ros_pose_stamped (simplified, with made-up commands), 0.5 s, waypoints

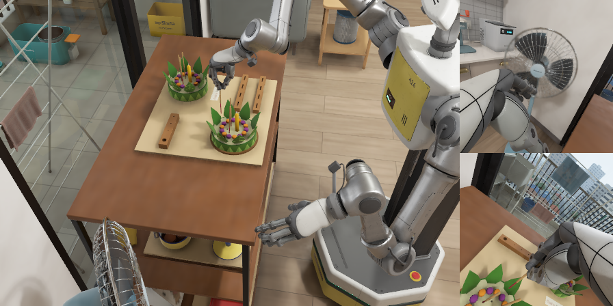R 661 -203 248, 7 -4 -100, 93 -35 8, 0, tips 17 44 134, 26 55 136, 7 56 135, -10 44 69. L 600 341 229, 50 -54 -68, -78 -62 -9, 104, tips 9 10 133, 25 -112 135, 6 -113 135, -11 -113 131. Camera 793 961 1155, -9 -68 -73, -99 16 -3
right_pose: {position: {x: 0.6610, y: -0.2028, z: 0.2485}, orientation: {x: 0.822, y: 0.568, z: 0.017, w: 0.035}}
right_gripper: {position: 0.0000}
right_thumb: {thumb_x: 0.0175, thumb_y: 0.0442, thumb_z: 0.1342}
right_index: {index_x: 0.0257, index_y: 0.0554, index_z: 0.1358}
right_middle: {middle_x: 0.0069, middle_y: 0.0559, middle_z: 0.1353}
right_ring: {ring_x: -0.0104, ring_y: 0.0441, ring_z: 0.0692}
left_pose: {position: {x: 0.5997, y: 0.3413, z: 0.2288}, orientation: {x: 0.817, y: -0.415, z: 0.377, w: 0.136}}
left_gripper: {position: 0.1037}
left_thumb: {thumb_x: 0.0088, thumb_y: 0.0099, thumb_z: 0.1331}
left_index: {index_x: 0.0249, index_y: -0.1124, index_z: 0.1349}
left_middle: {middle_x: 0.0065, middle_y: -0.1127, middle_z: 0.1353}
left_ring: {ring_x: -0.0114, ring_y: -0.1132, ring_z: 0.1313}

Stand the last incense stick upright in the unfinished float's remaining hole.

right_pose: {position: {x: 0.6444, y: -0.1913, z: 0.1934}, orientation: {x: 0.816, y: 0.577, z: 0.014, w: 0.034}}
right_thumb: {thumb_x: 0.0173, thumb_y: 0.0449, thumb_z: 0.1335}
right_index: {index_x: 0.0251, index_y: 0.0540, index_z: 0.1352}
right_middle: {middle_x: 0.0066, middle_y: 0.0558, middle_z: 0.1348}
left_pose: {position: {x: 0.6006, y: 0.3416, z: 0.2282}, orientation: {x: 0.817, y: -0.415, z: 0.376, w: 0.136}}
